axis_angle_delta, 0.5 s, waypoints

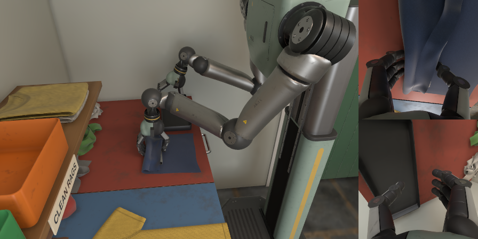R 435 -300 905, 43 -1 -90, 90 -1 43, 59, tips 0 -39 145, 23 38 147, 0 38 147, -23 37 146. L 507 -24 824, 6 0 -100, -100 -1 -6, 62, tips 0 45 145, 23 -35 147, 0 -35 146, -23 -35 147. Base. Camera 444 830 1511, -5 -84 -54, -100 7 -3

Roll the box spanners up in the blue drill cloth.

right position: 0.1 0.0 0.0; rotation: -0.20 0.98 0.00 0.9; gripper: 5.9; thumb: 0.0 0.0 0.0; index: 0.0 0.0 0.0; middle: 0.0 0.0 0.0; ring: 0.0 0.0 0.0
left position: -0.2 0.0 0.8; rotation: 0.02 -1.00 -0.04 9.2; gripper: 5.0; thumb: 0.0 -0.8 0.0; index: 0.0 0.5 -0.1; middle: 0.0 0.5 0.0; ring: 0.0 0.5 0.0
base: -0.1 0.0 0.0
